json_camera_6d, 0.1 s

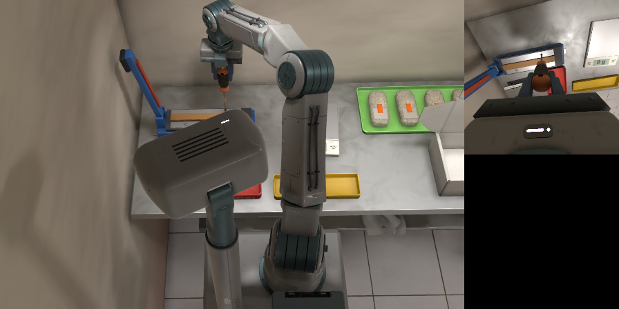R -25 -224 1588, 2 56 83, 99 7 -7, 31. Base. Camera 2315, -3 -54 -84
{"arm": {"position": [-0.025, -0.224, 1.588], "rotation": [0.100, -0.829, 0.551, 0.995, 0.070, -0.075], "gripper": 0.031}, "base": [0.000, 0.000, 0.000]}

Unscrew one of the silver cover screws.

{"arm": {"position": [-0.024, -0.223, 1.592], "rotation": [0.092, -0.825, 0.558, 0.995, 0.061, -0.074], "gripper": 0.022}, "base": [0.000, 0.000, 0.000]}
